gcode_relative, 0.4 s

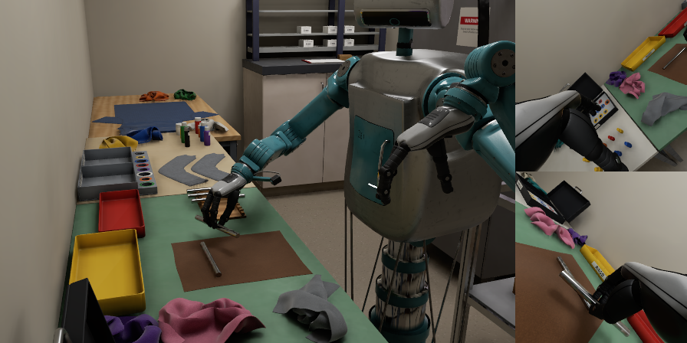R 512 -86 61, 30 16 -94, 84 43 34, 8, tips 15 34 125, 21 57 125, 4 58 125. L 292 442 312, 0 0 -100, -100 0 0, 96, tips 15 12 123, 21 -106 124, 4 -106 125. Base. Camera 749 1102 589, -27 -91 -31, -96 28 0

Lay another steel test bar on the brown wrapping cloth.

T1 G91 G1 X13.7 Y52.5 Z-2.0 A2.0 B-4.2 C-15.5 S0.0
